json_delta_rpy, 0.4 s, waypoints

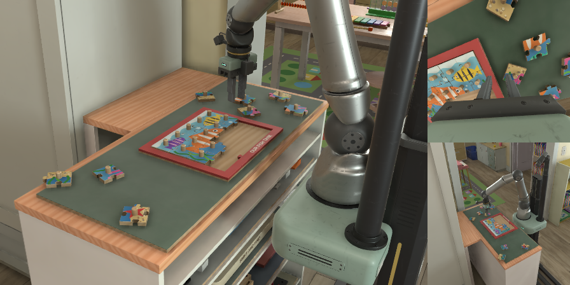R 414 -145 74, 0 0 -100, -26 -97 0, 30. Base. Camera -223 1082 643, 44 -77 -46, -86 -51 3

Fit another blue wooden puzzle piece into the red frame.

{"arm": {"position": {"x": 27.2, "y": -94.4, "z": -10.0}, "rotation": {"roll": -0.2, "pitch": 0.0, "yaw": 7.8}}, "base": {"forward": 0.0, "left": 0.2, "turn_left": 0.0}}
